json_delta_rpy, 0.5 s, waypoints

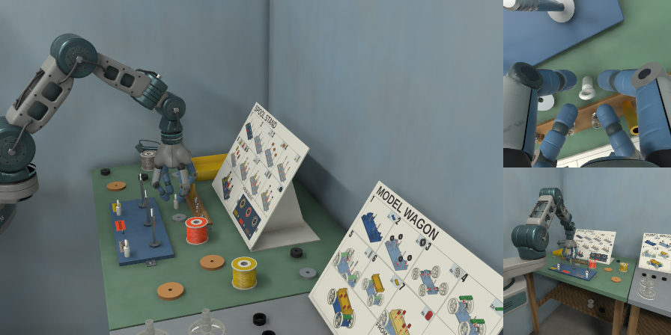R 606 160 850, 0 0 -100, 86 52 0, 40, tips 0 -29 158, 29 0 158, 0 29 157, -29 0 158. Base. Camera 698 -1315 1544, 8 92 -39, 100 -9 0

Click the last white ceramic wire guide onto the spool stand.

{"arm": {"position": {"x": 0.3, "y": 0.2, "z": -25.6}, "rotation": {"roll": 0.1, "pitch": 0.1, "yaw": -7.8}, "index": {"index_x": -0.1, "index_y": 0.0, "index_z": 0.0}, "middle": {"middle_x": 0.0, "middle_y": 0.9, "middle_z": -0.1}, "ring": {"ring_x": 0.0, "ring_y": 0.0, "ring_z": -0.5}}}
